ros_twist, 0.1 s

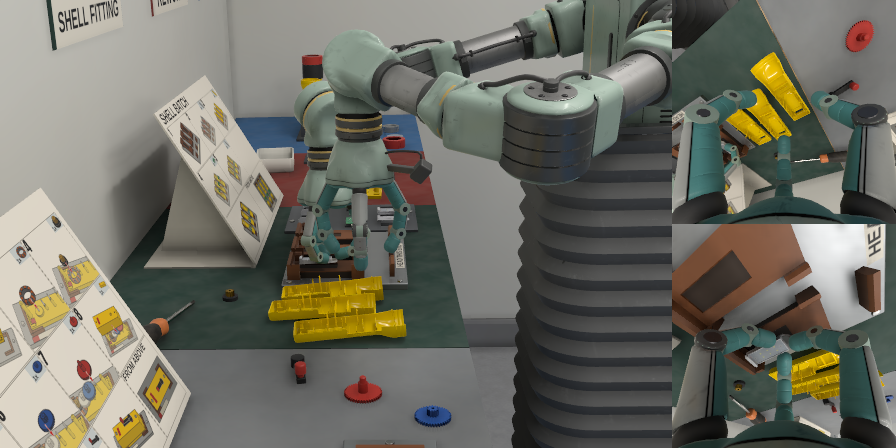R 535 78 34, -2 12 -99, -49 86 12, 19, tips 0 -19 133, 13 7 130, -16 10 133. L 480 301 133, 0 0 -100, 0 100 0, 70, tips 0 43 147, 37 -21 146, -37 -21 146. Base. Camera 457 1388 519, 5 -95 -31, -100 -4 -3

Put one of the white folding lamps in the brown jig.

right_twist: {linear: {x: -0.001, y: -0.002, z: -0.014}, angular: {x: -0.06, y: 0.00, z: -0.09}}
right_gripper: {position: 0.004}
right_thumb: {thumb_x: 0.000, thumb_y: 0.000, thumb_z: 0.000}
right_index: {index_x: 0.000, index_y: 0.000, index_z: 0.000}
right_middle: {middle_x: 0.000, middle_y: 0.000, middle_z: 0.000}
left_twist: {linear: {x: 0.000, y: 0.000, z: 0.000}, angular: {x: 0.00, y: 0.00, z: 0.00}}
left_gripper: {position: 0.070}
left_thumb: {thumb_x: 0.000, thumb_y: 0.000, thumb_z: 0.000}
left_index: {index_x: 0.000, index_y: 0.000, index_z: 0.000}
left_middle: {middle_x: 0.000, middle_y: 0.000, middle_z: 0.000}
cmd_vel: {linear: {x: 0.000, y: 0.000}, angular: {z: 0.00}}
